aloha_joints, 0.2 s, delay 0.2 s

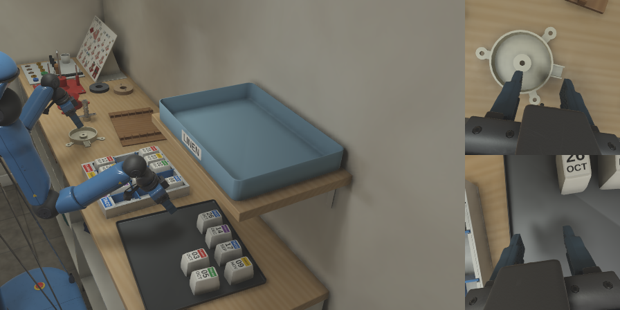R joints 23 6 116 11 -94 -18, 527 -357 105, 50 -1 -86, -3 -100 0, 57. L joints 30 -7 135 12 -108 -25, 397 350 112, 39 0 -92, 0 -100 0, 55. Torso joints 712. Base. Camera 21 -1544 1141, 45 71 -54, 86 -51 6
[0.528, -0.119, 2.353, 0.209, -1.877, -0.428, 0.58, 0.394, 0.104, 2.033, 0.184, -1.639, -0.308, 0.61, 0.712, 0.000, 0.000, 0.000]

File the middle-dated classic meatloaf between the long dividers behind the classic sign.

[0.527, -0.119, 2.353, 0.208, -1.877, -0.428, 0.58, 0.607, 0.240, 1.856, 0.253, -1.666, -0.485, 0.61, 0.712, 0.000, 0.000, 0.000]
